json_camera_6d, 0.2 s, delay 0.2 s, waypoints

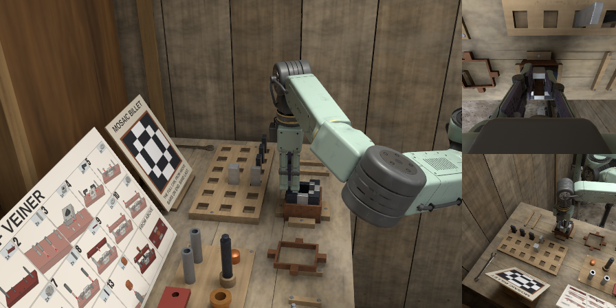R 136 58 1104, 4 88 48, 19 -48 86, 24. Base. Camera 675, -4 -88 -48
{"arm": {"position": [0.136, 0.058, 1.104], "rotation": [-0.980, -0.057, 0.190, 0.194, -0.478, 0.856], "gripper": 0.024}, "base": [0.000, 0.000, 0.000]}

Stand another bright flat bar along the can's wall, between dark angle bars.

{"arm": {"position": [0.136, 0.058, 1.104], "rotation": [-0.982, -0.049, 0.184, 0.185, -0.481, 0.857], "gripper": 0.031}, "base": [0.000, 0.000, 0.000]}
